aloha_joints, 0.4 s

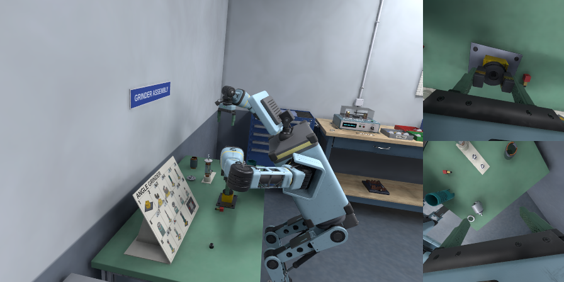R joints 160 44 -93 80 -67 116 -19, 520 -309 332, 0 1 -100, 86 -51 0, 110. L joints 134 43 -94 125 -82 88 -98, 415 155 75, -1 0 -100, 1 100 0, 72. Torso joints 291. Base. Camera 293 1482 755, 17 -94 -30, -98 -19 7
[2.338, 0.743, -1.636, 2.182, -1.434, 1.541, -1.717, 0.65, 2.791, 0.776, -1.618, 1.393, -1.175, 2.016, -0.338, 1.00, 0.291, 0.000, 0.000, 0.000]

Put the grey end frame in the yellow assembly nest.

[2.336, 0.743, -1.638, 2.183, -1.437, 1.540, -1.717, 0.55, 2.790, 0.776, -1.618, 1.393, -1.175, 2.016, -0.338, 1.00, 0.291, 0.000, 0.000, 0.000]
